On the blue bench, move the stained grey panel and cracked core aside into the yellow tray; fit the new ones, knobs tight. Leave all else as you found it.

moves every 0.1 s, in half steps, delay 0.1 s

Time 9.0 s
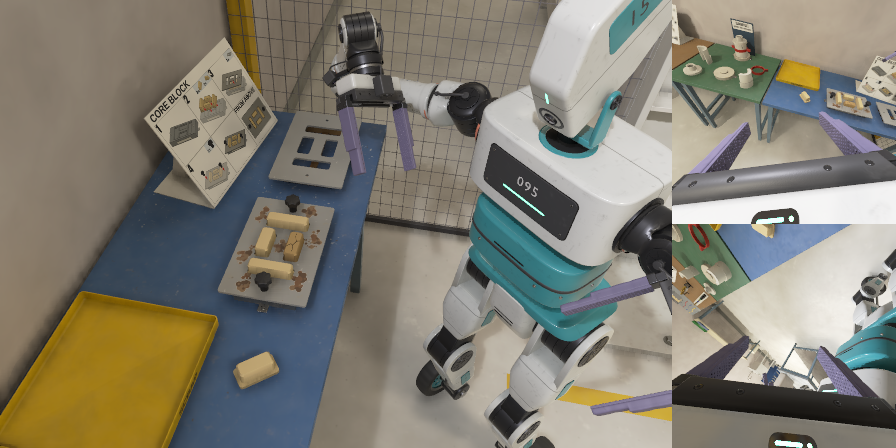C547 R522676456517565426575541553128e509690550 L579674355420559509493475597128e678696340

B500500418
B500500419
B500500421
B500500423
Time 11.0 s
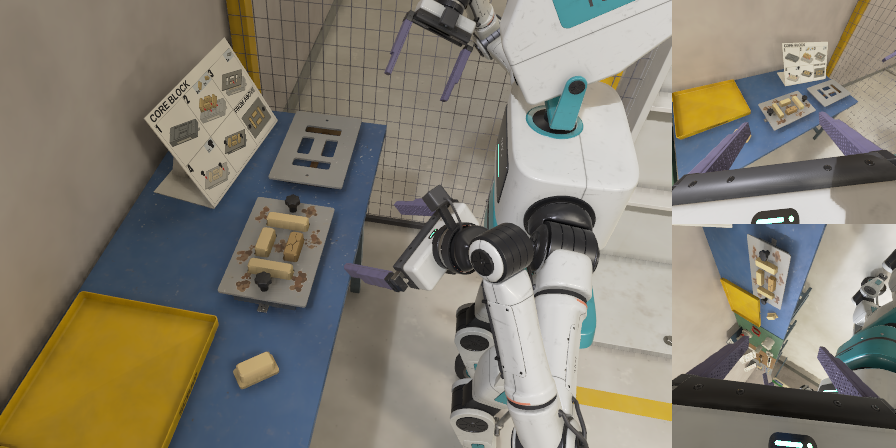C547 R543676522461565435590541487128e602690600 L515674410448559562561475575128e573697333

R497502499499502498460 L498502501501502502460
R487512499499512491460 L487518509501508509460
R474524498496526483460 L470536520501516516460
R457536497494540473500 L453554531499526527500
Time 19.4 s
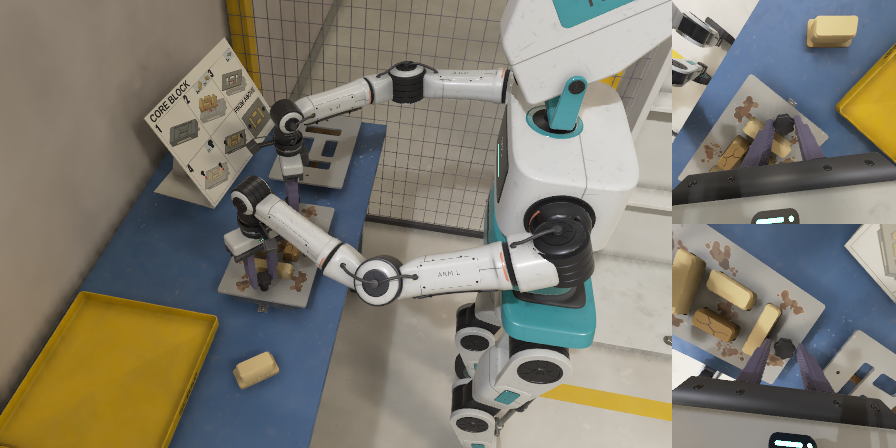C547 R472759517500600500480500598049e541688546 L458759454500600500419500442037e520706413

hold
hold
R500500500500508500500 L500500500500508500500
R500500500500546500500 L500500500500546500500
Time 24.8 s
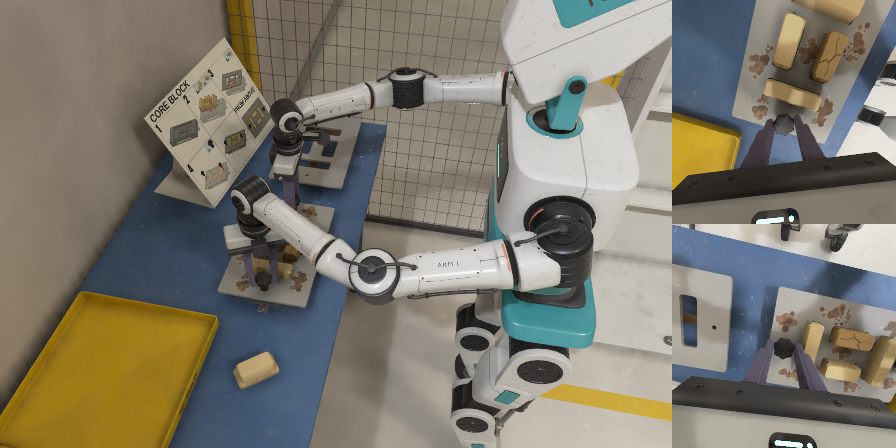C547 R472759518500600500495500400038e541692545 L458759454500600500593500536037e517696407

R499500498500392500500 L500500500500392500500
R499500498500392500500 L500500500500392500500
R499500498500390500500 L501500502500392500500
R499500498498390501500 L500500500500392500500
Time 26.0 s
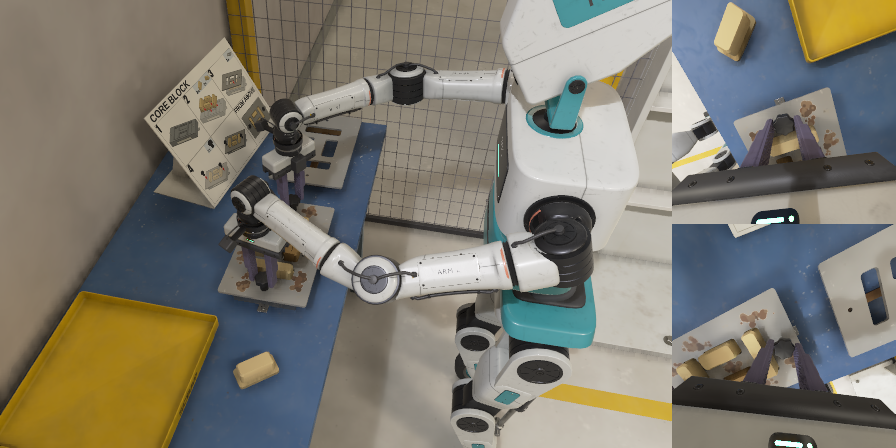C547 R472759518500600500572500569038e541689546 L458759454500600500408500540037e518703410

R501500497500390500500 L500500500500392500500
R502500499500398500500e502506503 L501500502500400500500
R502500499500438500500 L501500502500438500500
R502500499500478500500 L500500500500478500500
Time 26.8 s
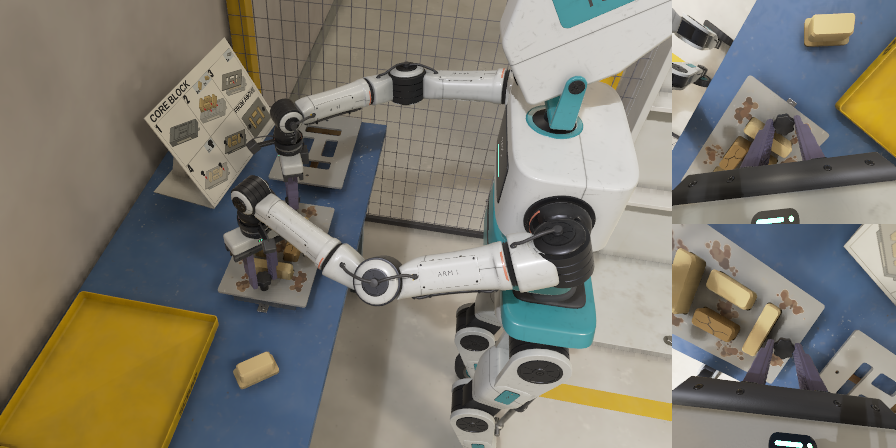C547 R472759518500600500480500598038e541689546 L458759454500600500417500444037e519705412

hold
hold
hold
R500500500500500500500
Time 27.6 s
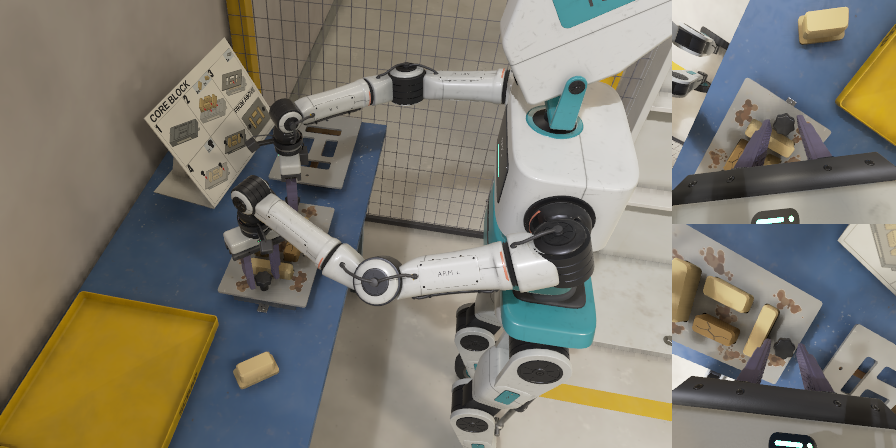C547 R472759517500600500496500600049e541689545 L458759454500600500409500458048e519704412

R500500500500608500500 L500500500500608500500
R500500500500608500500 L500500500500608500500e499496496
R500502500500608500500 L499500498500608500500
R501502502500610500500 L500500500500610500500
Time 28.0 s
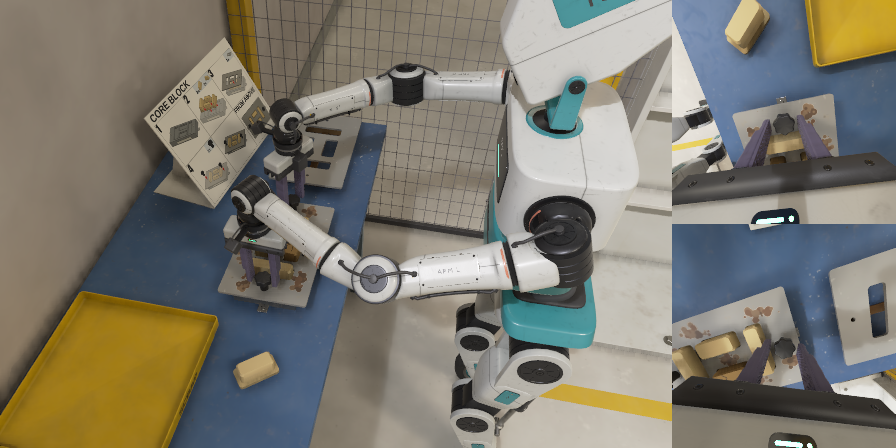C547 R471759517500600500569500572049e541690545 L458759454500600500407500536048e518702410

R501500502500610500500 L500498500500608500500
R500498500500608500500 L500500500500608500500
R500500500500608500500 L500500500500608500500
R500500500500608500500 L500500500500608500500
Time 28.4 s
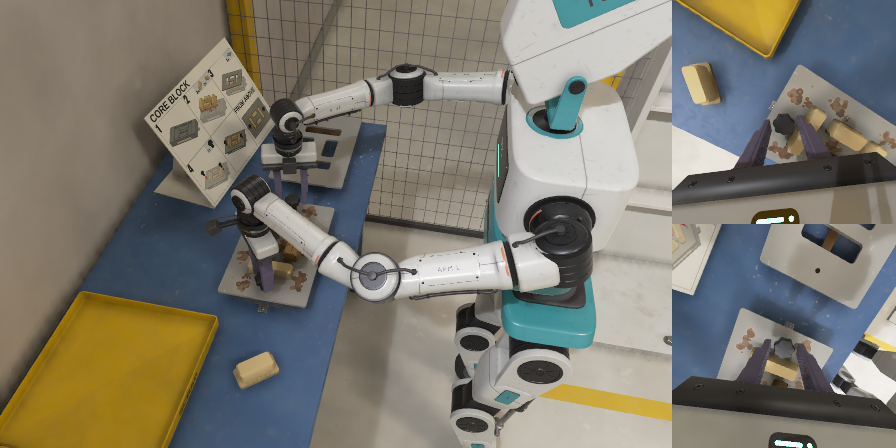C547 R472759518500600500600500497049e541690545 L458759454500600500464500593048e518700409

R500500500500608500500 L500500500502608499500
R500500500500608500500 L500500500502608499500
R499500498500608500500 L500500500500608500500
R500500500500608500500 L500500500501608502500e499502496
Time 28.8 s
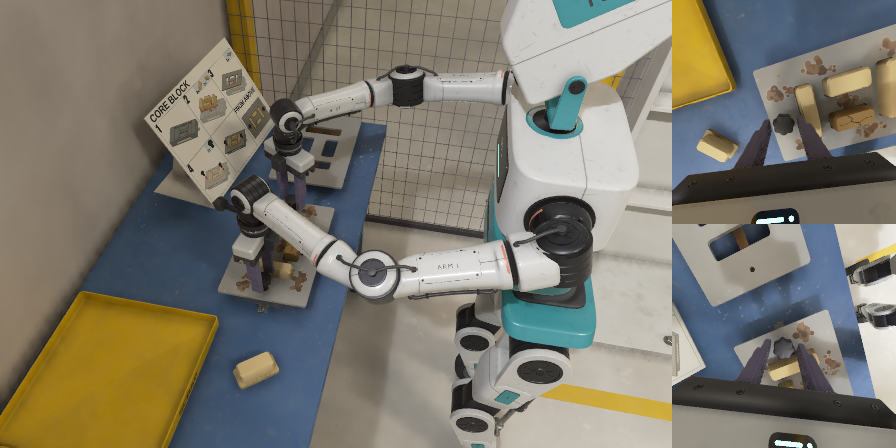C547 R472759518500600500566500425049e541691545 L458759454500600500544500590048e517698408

R500500500500608500500e502512499 L500500500500608500500
R500500500500608500500 L500500500500608500500
R500502500500608500500 L499500503500608500500
R500500500500608500500 L500500500500608500500
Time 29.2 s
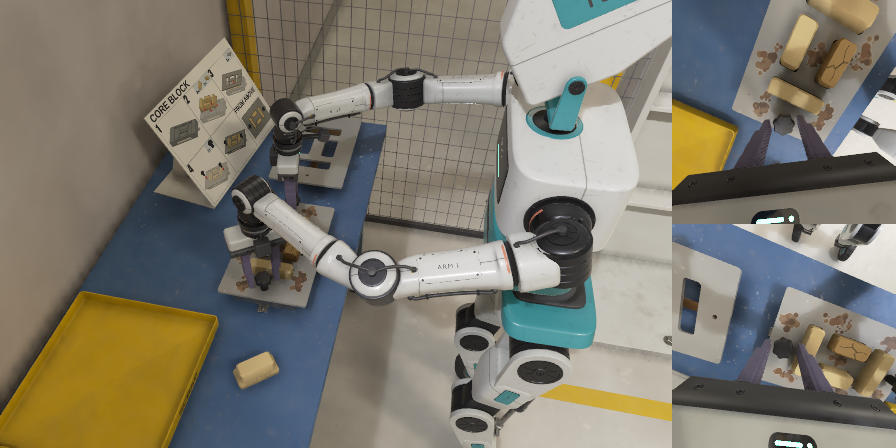C547 R472759517500600499499499400049e541693545 L458759454500600500593500538048e517697407

R500500500500608500500 L500500500500608500500
R500500500502608499500 L499498498500608500500
R500500500502608499500 L500500500499608498500
R500500500500608500500 L500500500499608498500
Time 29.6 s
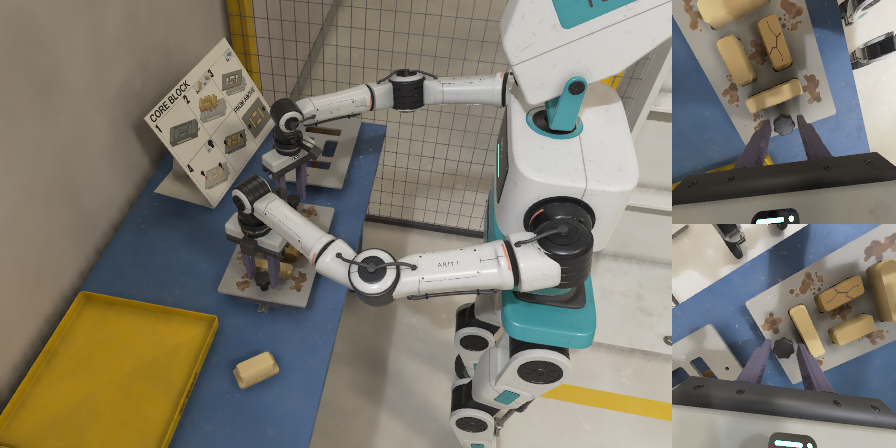C547 R472759517500600500419500441049e542694545 L458759454499600500586501448048e516695406

R500500500500608500500 L500500500500610500500
R501500502500608500500 L500500500500608500500
R502500499500602500500 L500500500500600500500
R500500500500564500500 L501500502500562500500
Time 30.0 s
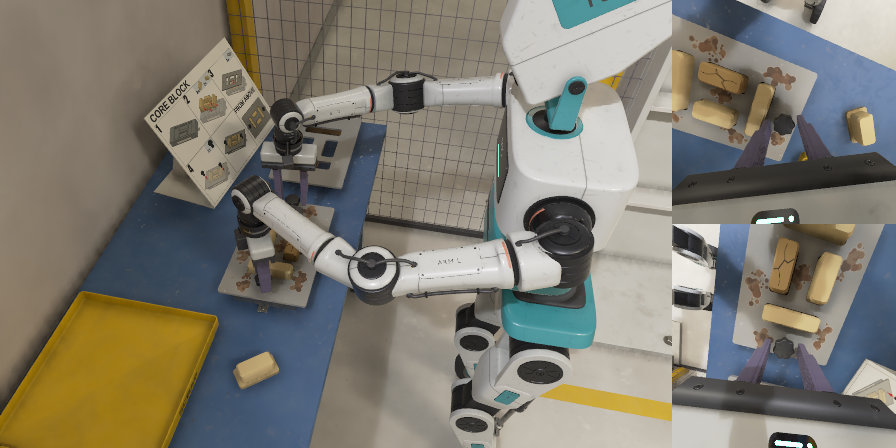C547 R472759517500600500402500519049e542695544 L458759454500600500520500402048e516693406

L500500500500522500500
hold
hold
R500500500500500500460 L500500500500500500460
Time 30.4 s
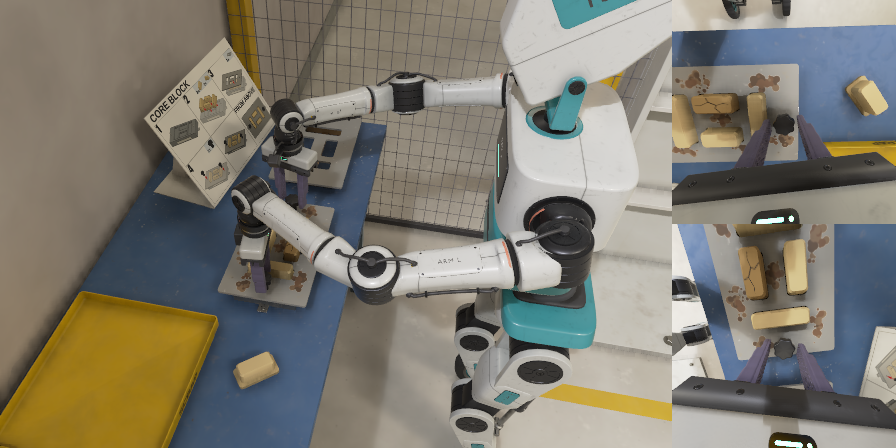C547 R472759517500600500411500546049e542695544 L458759454500600500491500400048e516693406

R500500500500500500460 L500500500500500500460
R500500500500500500460 L500500500500500500460
hold
R500500500500500500460 L500500500500500500490
R500500500500500500490 L500500500500500500490
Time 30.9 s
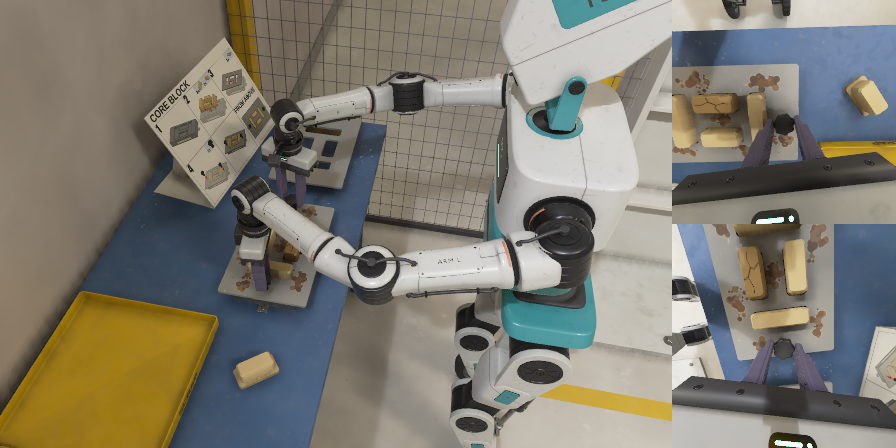C547 R472759517500600500411500546038e542695544 L458759454500600500491500400037e516693406

R500500500499500498490 L500500500500500500490
R500500500500500500490
R500500500500492500500 L500500500500492500500
R500500500500454500500 L500500500500454500500
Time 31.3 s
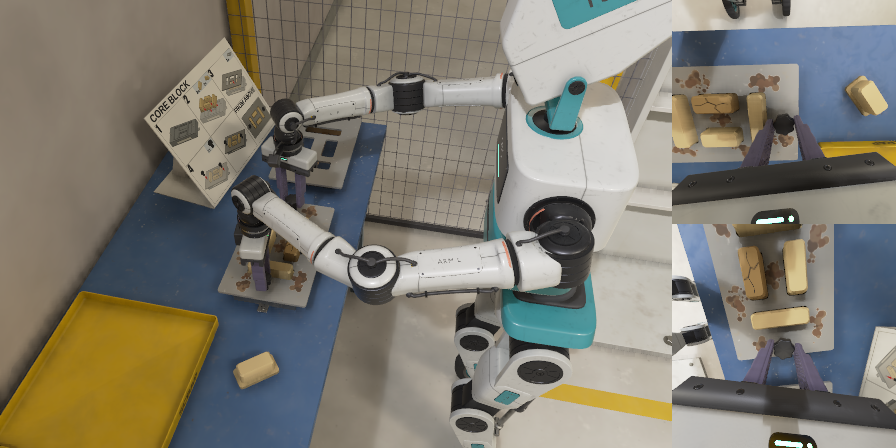C547 R472759517500600500411500545038e542695544 L458759454500600500492500400037e516693406

R500500500500412500500 L500500500500412500500
R500500500500394500500 L500500500500394500500e503514505
R500500500500392500500 L500500500500392500500
R500500500500392500500 L500500500500392500500
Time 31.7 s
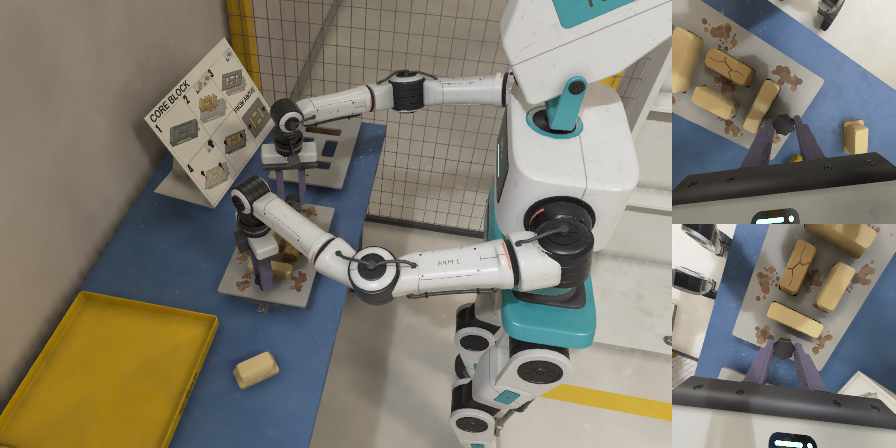C547 R472759517500600500402500482038e542694545 L458759454500600500554500416037e516694406

R500500500500392500500 L500500500500392500500
R500500500500392500500e500500500 L500500500500392500500
R500500500500392500500 L500500500500392500500
R500500500500392500500 L500500500500392500500
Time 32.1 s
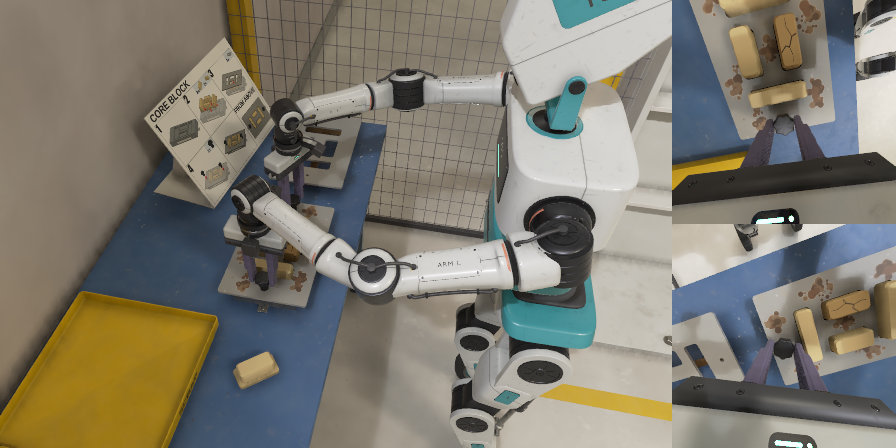C547 R472759518500600500438500422038e542693545 L458759454500600500596500472037e516696407

R499500498500390500500 L500500500500392500500
R499500498500390500500 L500500500500392500500
R499500498500392500500 L500500500500392500500
R499500498500392500500 L500500500500390500500
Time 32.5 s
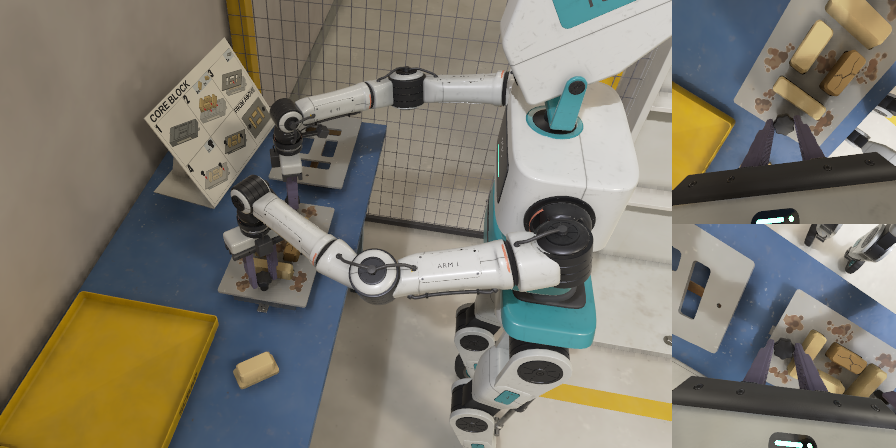C547 R472759518500600500526500403038e541692545 L458759454500600500580500560037e517697407

R499500498500392500500 L501500502500390500500
R499500498498390501500 L500500500500392500500e504514507
R499500498498390501500 L500500500500392500500
R499500498500392500500 L500500500500392500500
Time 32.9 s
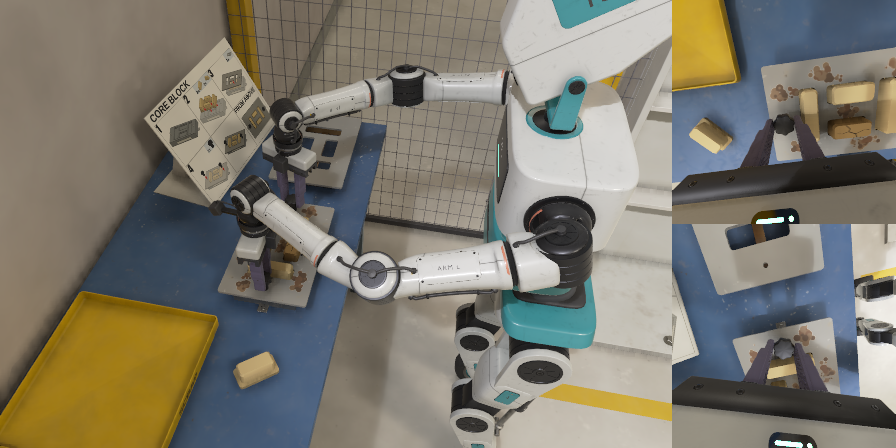C547 R472759518500600500589500454038e541691545 L458759454500600500509500600037e517699408

R501500497500392500500 L500500500500392500500
R501500497498390501500 L500500500500392500500
R501500497498390501500 L500500500500392500500
R501500497500392500500 L500500500500392500500
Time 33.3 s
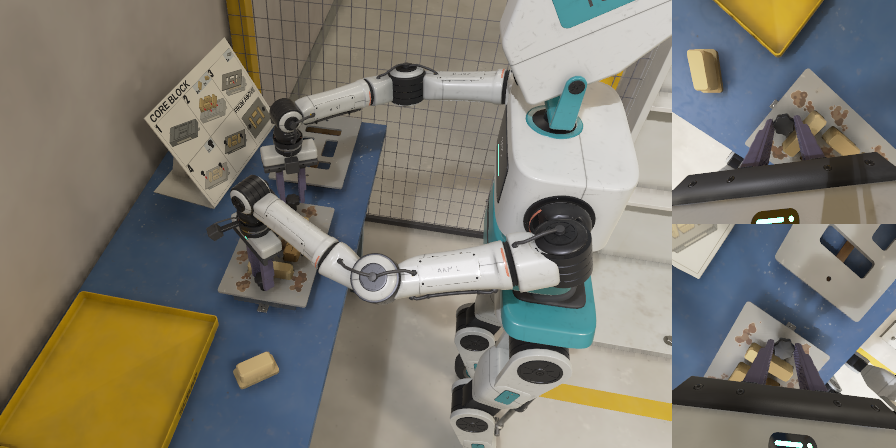C547 R472759518500600500594500535038e541690546 L458759454500600500433500574037e518701409

R501500497500392500500 L500500500500392500500
R501500497498390501500 L500500500500392500500
R501500497500390500500 L500500500500392500500e505514511
R501500497500392500500 L500500500500390500500
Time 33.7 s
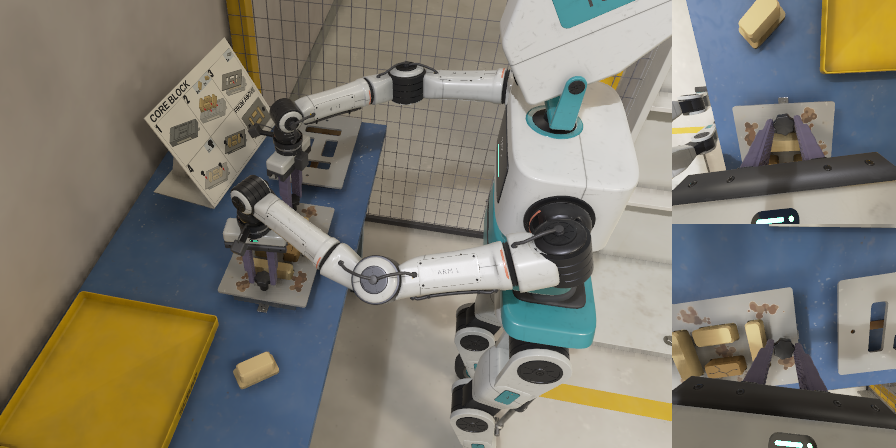C547 R471759518500600500538500593038e541689546 L458759454500600500400500501037e518702410

R502500499499400498500 L500500500500398500500
R502500499499438498500 L500500500500438500500
R502500499500478500500
L500500500500496500500
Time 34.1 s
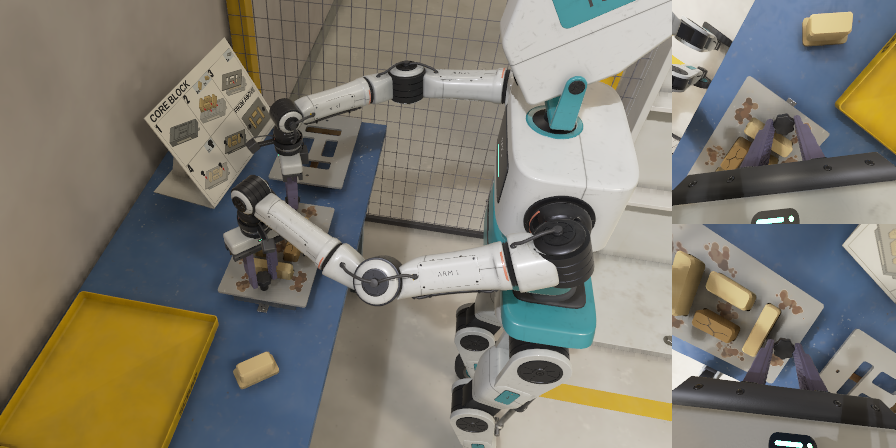C547 R471759518500600500480500598038e541688546 L458759454500600500416500445037e519705412

hold
hold
R502500499499500498511 L500500500500502500511
hold
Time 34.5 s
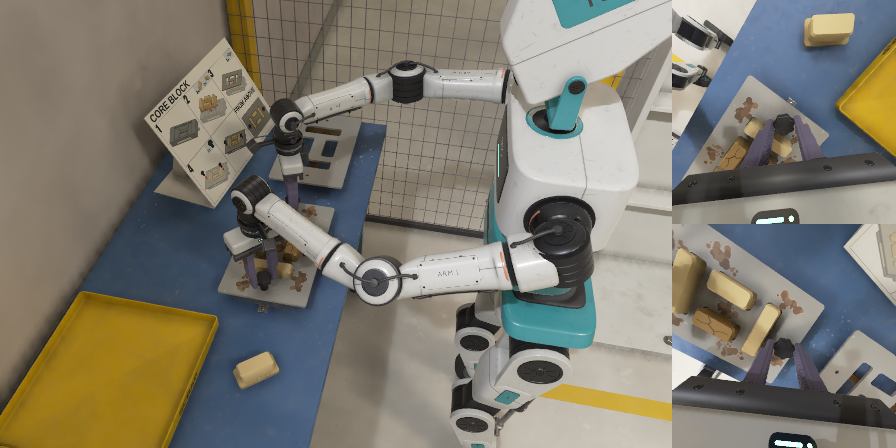C547 R471759518500600500480500598038e541688546 L458759454500600500417500445037e519705412

L500500500500500500500
hold
hold
hold
R500500500500508500500 L500500500500506500500
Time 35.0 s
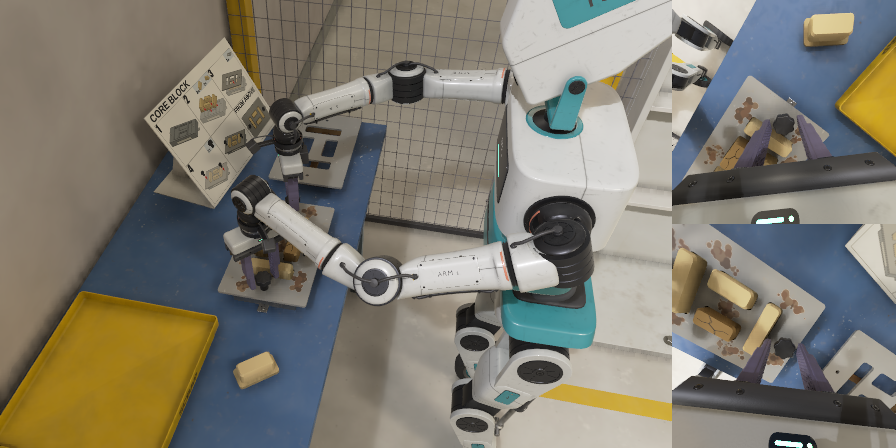C547 R472759517501600500480500598049e541688545 L458759454500600500417500445048e519705412

R500500500501546502500 L500500500500542500500
R500500500500586500500 L500500500500580500500
R498500501500606500500e504510499 L500500500500596500500
R500500500500608500500 L500500500500598500500
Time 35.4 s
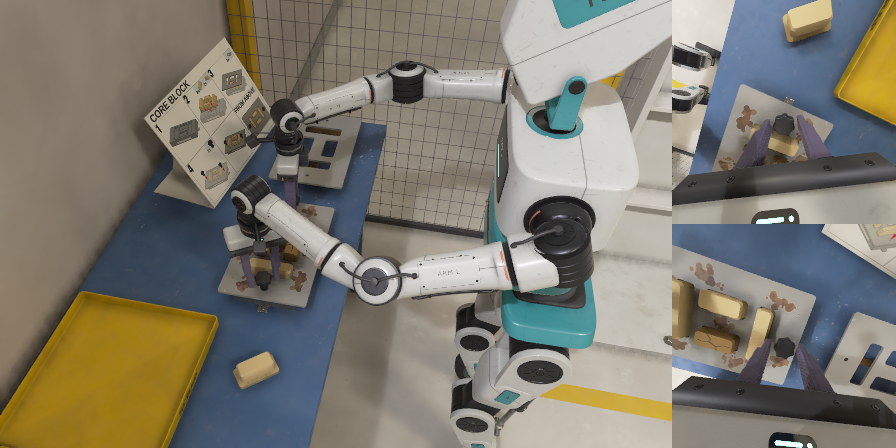C547 R472759517500600500514500599049e541688546 L458759454500600500404500473048e519704411

R500500500500608500500 L500500500500600500500
R500500500500608500500 L500500500500600500500
R500500500500608500500 L500500500500598500500
R500500500500608500500 L500500500500598500500
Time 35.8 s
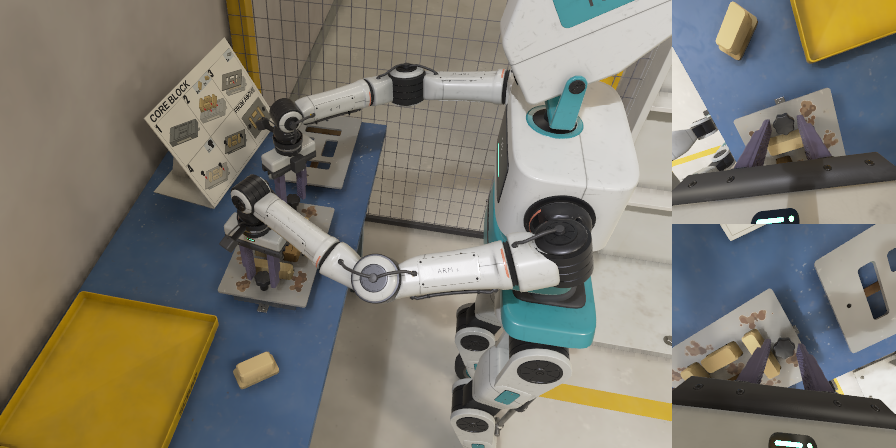C547 R472759517500600500582500557049e541690545 L458759454500600500412500547048e518701410

R500500500500608500500 L500500500500600500500e499498496
R500500500500608500500 L500498500500600500500
R500500500500610500500 L500500500500598500500
R500500500500610500500 L500500500500598500500
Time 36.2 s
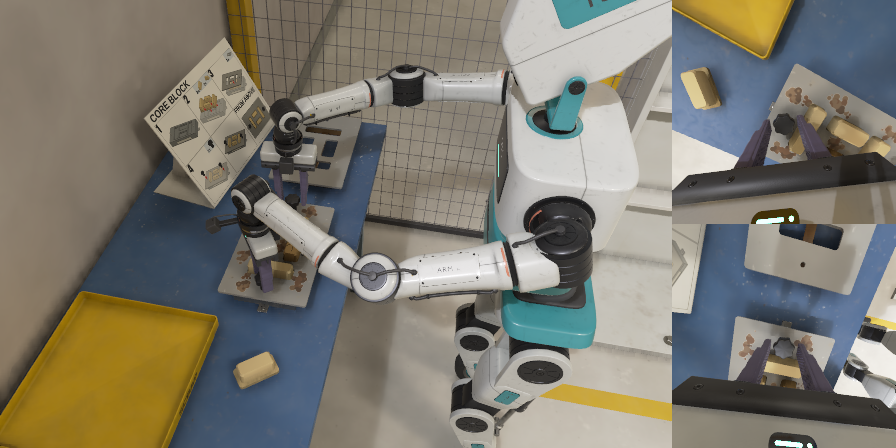C547 R472759517500600500598500478049e541691545 L458759454500600500469500595048e518700409

R500500500500608500500 L500500500502600499500
R500500500500608500500 L500498500502600499500
R500500500500608500500 L499500498500598500500
R500500500500608500500 L500500500500598500500
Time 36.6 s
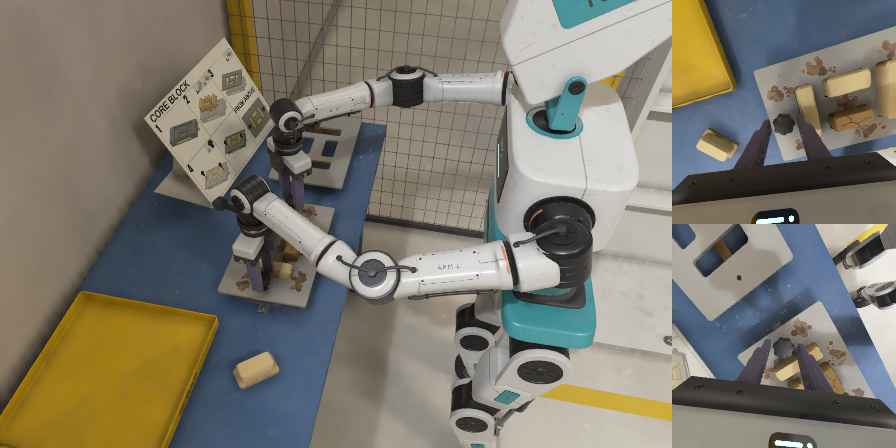C547 R472759517501600500549500413049e541691545 L458759454500600500543500591048e517698408

R500500500500608500500 L501500502500600500500
R500500500500608500500 L500500500500600500500
R500500500500608500500 L500500500500598500500
R501500502502608499500e502512496 L500500500500598500500e500500500
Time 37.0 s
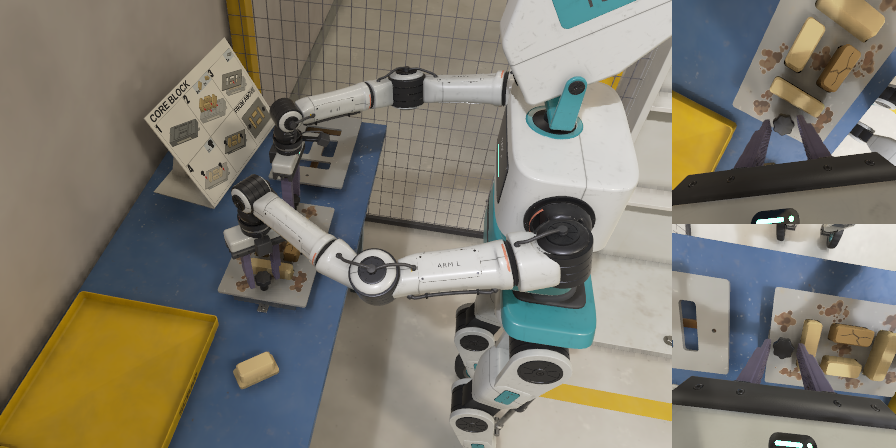C547 R472759517500600500479500402049e541692545 L458759454500600500589500545048e516696407

R501500502502608499500 L500500500502600499500
R499502498500608500500 L500500500502600499500
R500500500500608500500 L499500498500598500500
R500500500500608500500 L500500500500598500500
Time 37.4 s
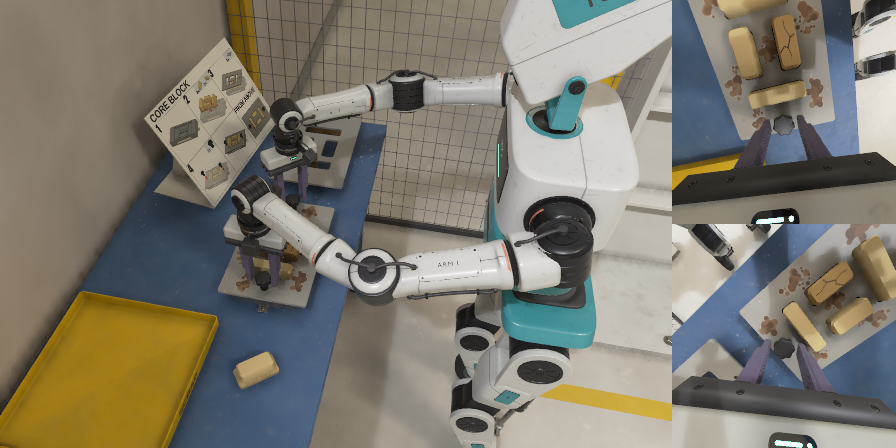C547 R472759517500600500409500458049e542694544 L458759454500600500593500462048e516695406

R500500500500608500500 L500500500500600500500
R500500500500600500500 L500500500500592500500
R500500500500562500500 L501500502500556500500
R500500500500522500500 L500500500500520500500
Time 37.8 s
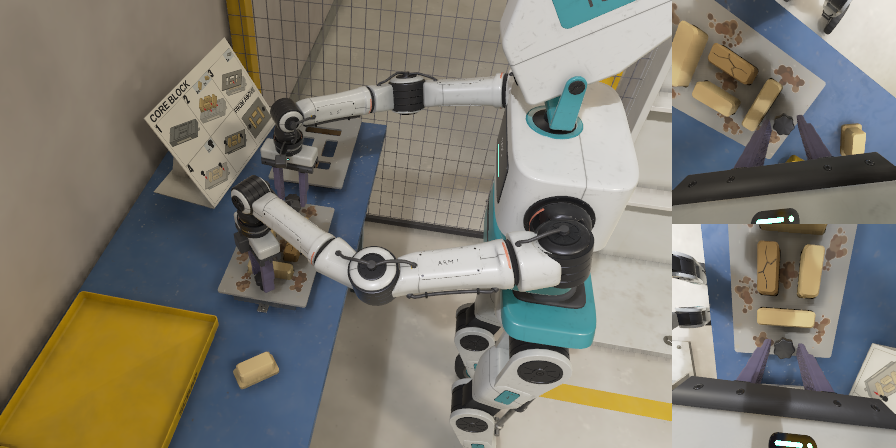C547 R472759518500600500404500528049e542696544 L458759454500600500550500414048e516694406

hold
hold
R500500500500500500460 L500500500500500500460
R500500500500500500460 L500500500500500500460
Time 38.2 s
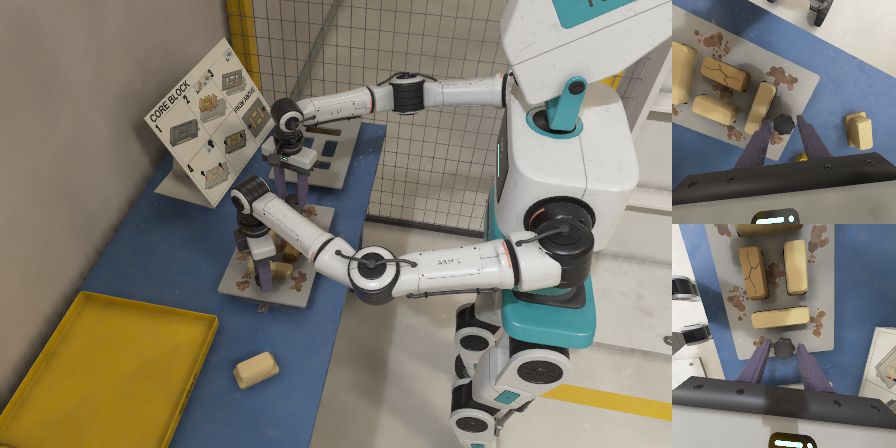C547 R472759518500600500411500545049e542696544 L458759454500600500535500406048e516694406

R500500500500500500460 L500500500500500500460
R500500500500500500462
L500500500500500500462
hold
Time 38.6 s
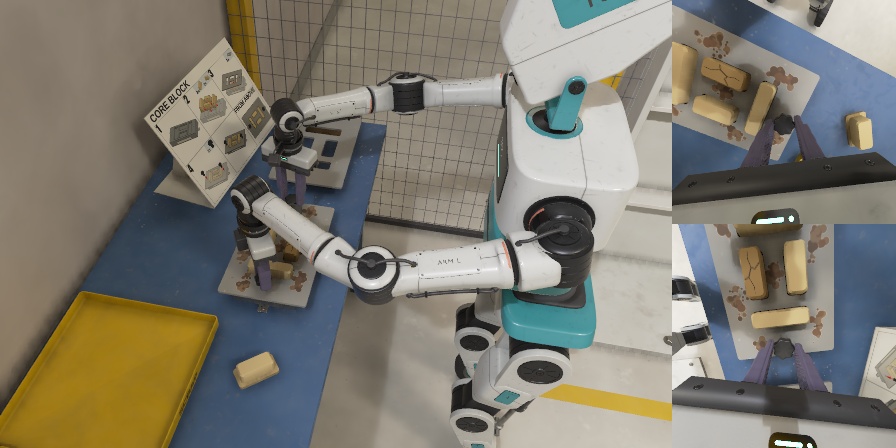C547 R472759518500600500411500546038e542696544 L458759454500600500535500406037e516694406

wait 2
R500500500500492500500 L500500500500492500500
R500500500500454500500 L500500500500458500500
R500500500500412500500 L500500500500420500500
R500500500500394500500 L500500500500404500500
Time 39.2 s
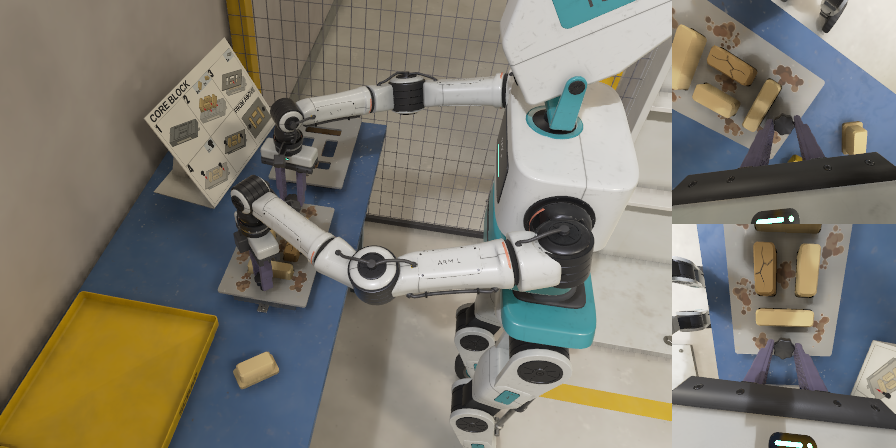C547 R472759518500600500403500523038e542695544 L458759454500600500555500416037e516694406

R500500500500392500500 L500500500500400500500
R500500500500392500500 L500500500500400500500e502510503
R500500500500392500500 L500500500500400500500
R500500500500392500500 L500500500500400500500
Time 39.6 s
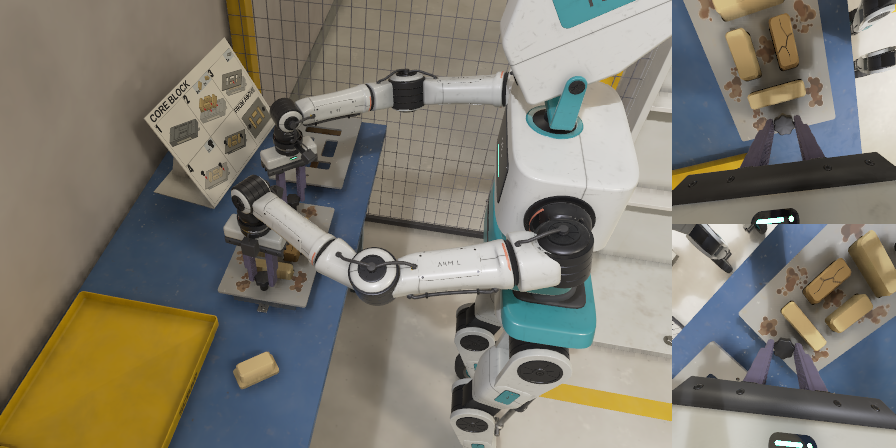C547 R472759518500600500417500444038e542694545 L458759454500600500597500477037e516695406

R500500500501392502500 L500500500500400500500
R500500500500392500500 L500500500500400500500
R499500498500392500500 L500500500500402500500
R499500498500390500500 L500500500500402500500e502510506
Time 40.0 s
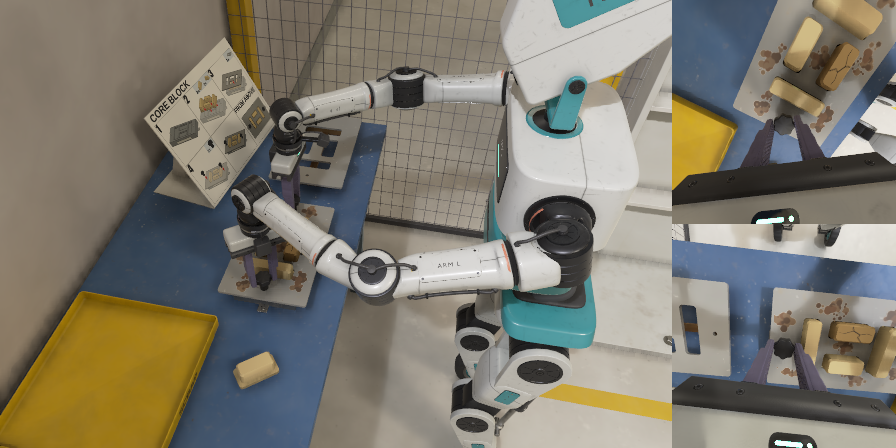C547 R472759518501600500475500403038e541692545 L458759454500600500591500542037e517696407

R499500498500390500500 L500500500500400500500
R499500498498392501500 L500500500500400500500
R499500498498392501500 L501500502500400500500
R499500498500392500500 L501500502500400500500
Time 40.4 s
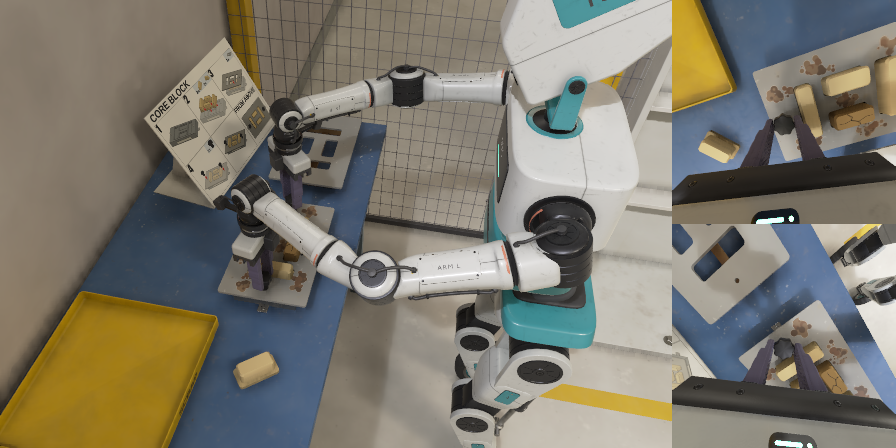C547 R472759518500600500563500422038e541691545 L458759454500600500528500596037e517698408

R499500498498392501500 L500500500500402500500
R499500498498390501500 L500500500500402500500e504512507
R501500497500390500500 L501500502500400500500
R501500497498392501500 L501500502500400500500
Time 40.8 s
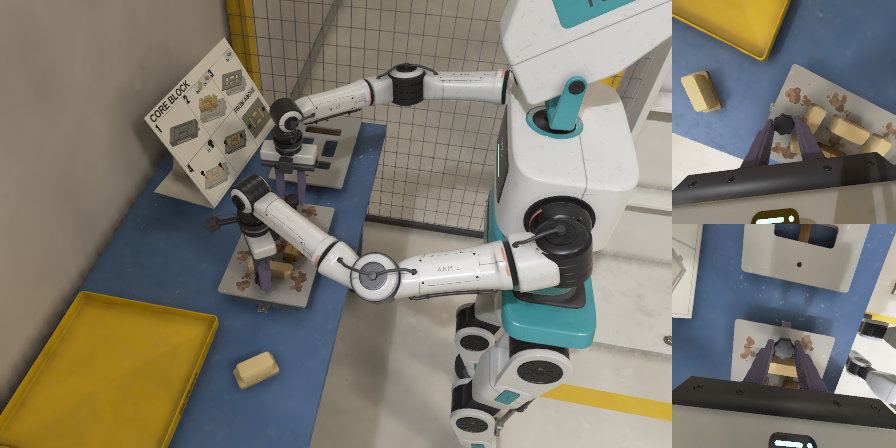C547 R472759518500600500599500484038e541690545 L458759454500600500463500593037e517700409

R501500497498392501500 L501500502500400500500
R501500497500392500500 L501500502500400500500
R501500497500392500500 L500500500500400500500
R501500497500390500500 L500500500500402500500
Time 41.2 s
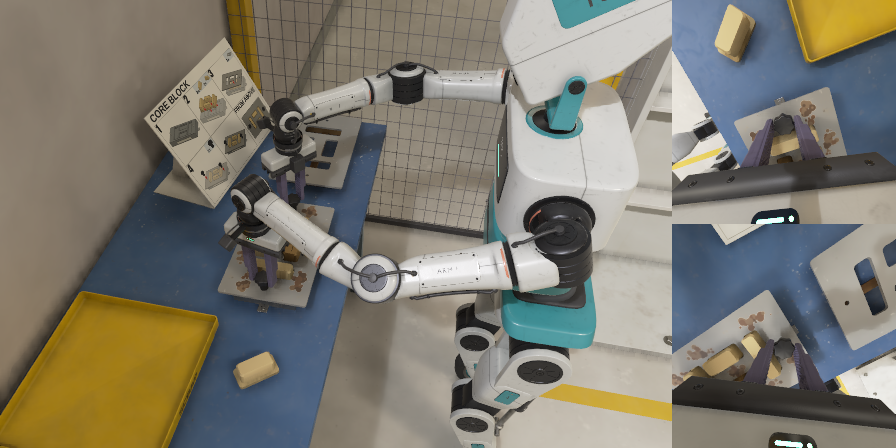C547 R472759518500600500572500569038e541689546 L458759454500600500405500532037e518702410

R501500497500390500500 L501500502500402500500
R502500499500392500500 L501500502500400500500e507514510
R502500499500400500500 L501500502500406500500
R502500499499436498500 L500500500500442500500
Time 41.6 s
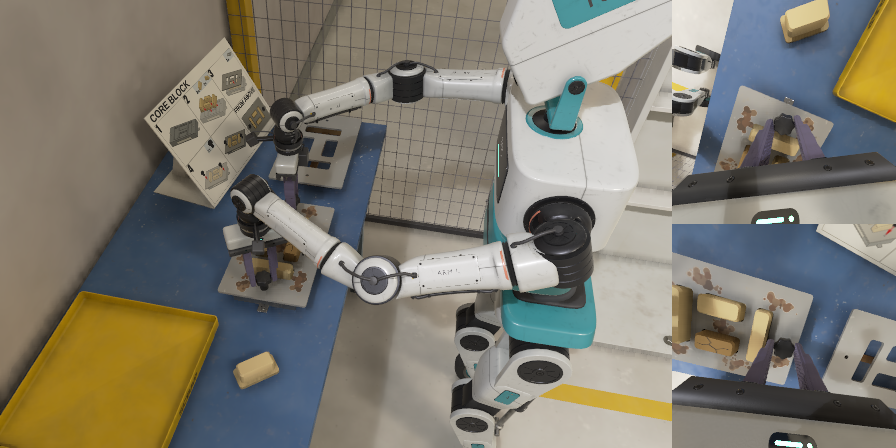C547 R472759518500600500499500600038e541688546 L458759454500600500409500459037e519704412

hold
hold
hold
R502500499500500500511 L500500500500500500511
hold
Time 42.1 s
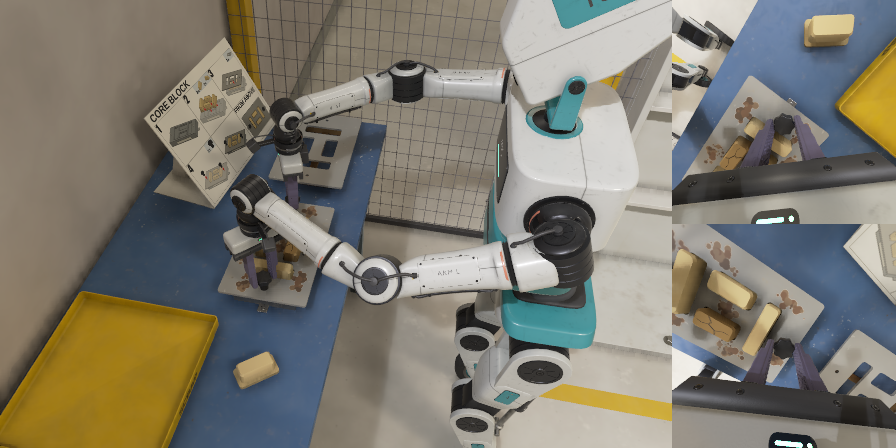C547 R472759518500600500480500598038e541688546 L458759454500600500417500444037e519704412

hold
hold
hold
hold
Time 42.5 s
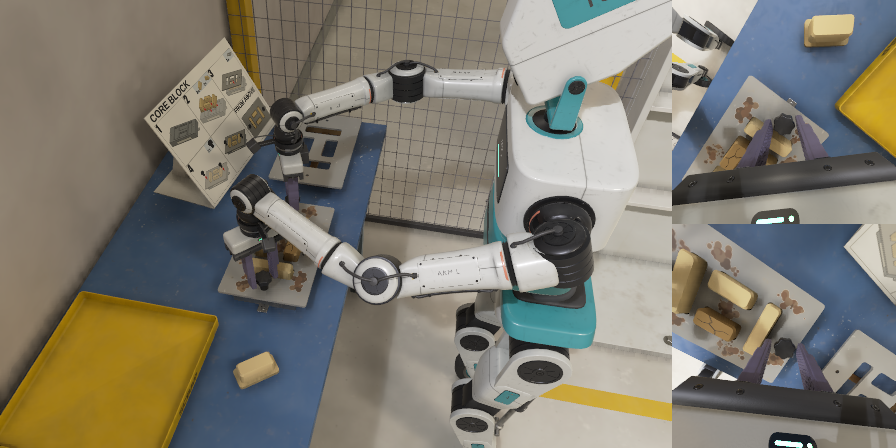C547 R472759517500600500480500598048e541688546 L458759454500600500417500444048e519704412

R498500501500524500500 L500500500500524500500
R498500501500568500500 L500500500500568500500
R500500500500598500500e502510499 L500500500500598500500
R500500500500608500500 L500500500500606500500
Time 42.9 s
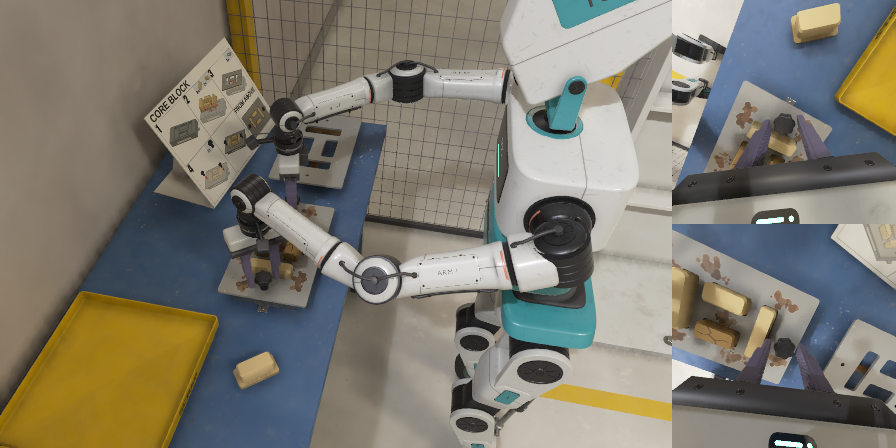C547 R472759517500600500494500600049e541688546 L458759454500600500410500457048e519704412

R500500500500608500500 L500500500500608500500
R500500500500608500500 L500500500500608500500
R500500500500608500500 L500500500500608500500
R500500500500606500500 L500500500502608499500
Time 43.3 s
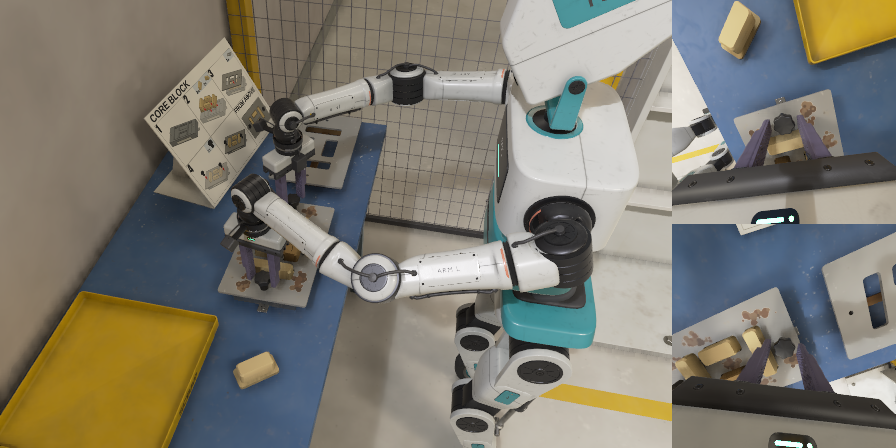C547 R472759517500600500576500565049e541690545 L458759454500600499411500545048e518701410

R500500500500606500500 L500498500502606499500
R500500500498608501500 L500500500500606500500e499496496
R500500500498608501500 L500500500501608502500
R501500502500608500500 L500500500500608500500
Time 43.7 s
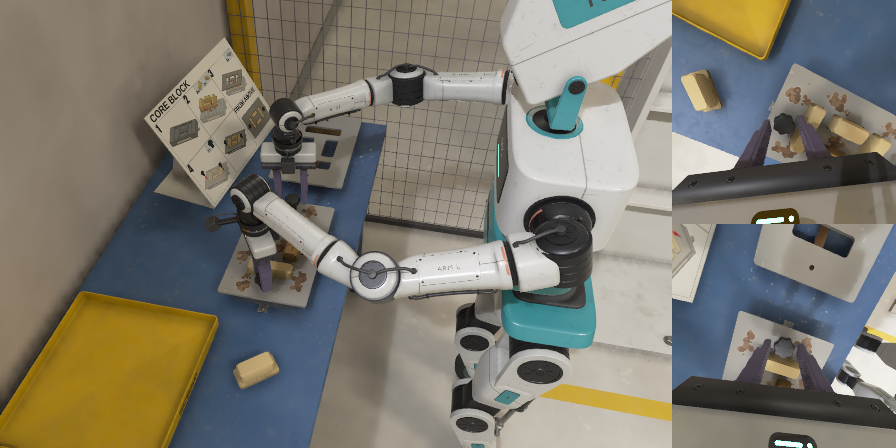C547 R472759517500600500599500489049e541690545 L458759454500600500472500596048e517699409

R500500500500608500500 L499500498500608500500
R499500498500608500500 L498500501500608500500
R500500500500608500500 L500500500500606500500
R500500500500606500500 L501500502502606499500
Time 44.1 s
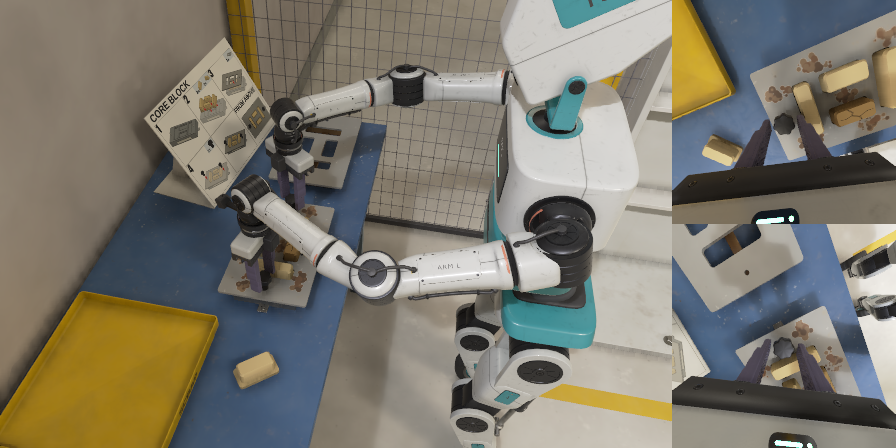C547 R472759517500600500567500426049e541691545 L458759454500600500543500590048e517697407

R500500500500606500500 L500500500502608499500
R500500500500608500500e501512494 L500498500500608500500e499498498
R500500500500608500500 L500500500500608500500
R500502500500608500500 L500502500500608500500
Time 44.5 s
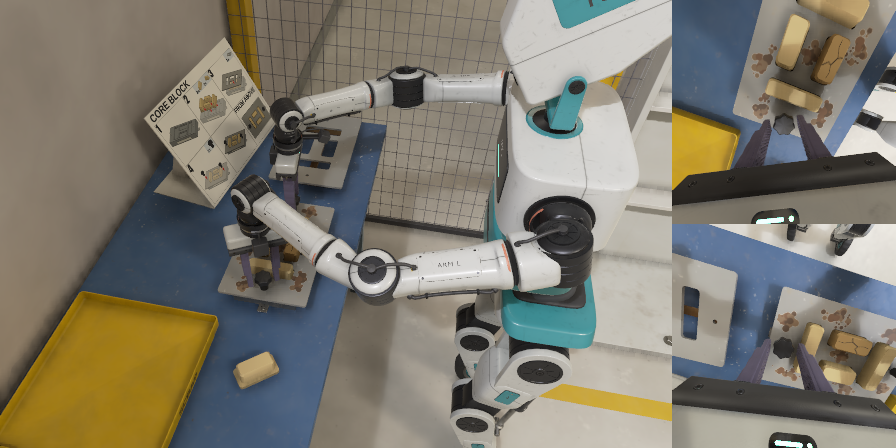C547 R472758517500600500482500402049e541692545 L458758454500600500598500520048e516696407

R498500501500608500500 L499500498500606500500
R500500500500608500500 L500498500500606500500
R500500500500606500500 L500500500500608500500
R501500502500606500500 L500500500500608500500
